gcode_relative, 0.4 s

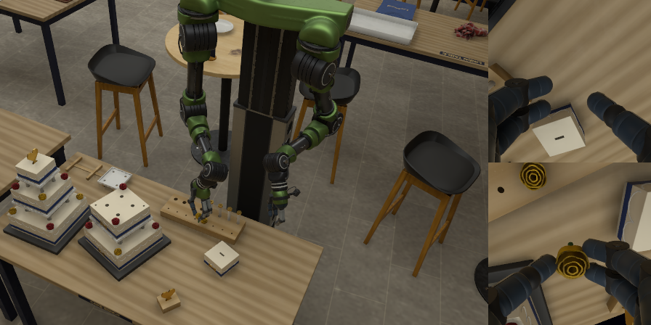R 326 -76 862, 26 9 -96, 28 95 16, 21, tips 0 -19 145, 12 19 147, -12 19 147. L 271 229 950, 0 -1 -100, 74 68 -1, 30, tips 0 24 145, 12 -23 146, -12 -23 147. Base. Camera 1471 528 2293, -70 -26 -66, -41 91 7

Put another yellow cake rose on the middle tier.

T1 G91 G1 X29.3 Y-22.2 Z23.8 A9.9 B-0.1 C-26.7 S6.6
T2 G91 G1 X0.0 Y0.0 Z0.0 A0.0 B0.0 C0.0 S30.3
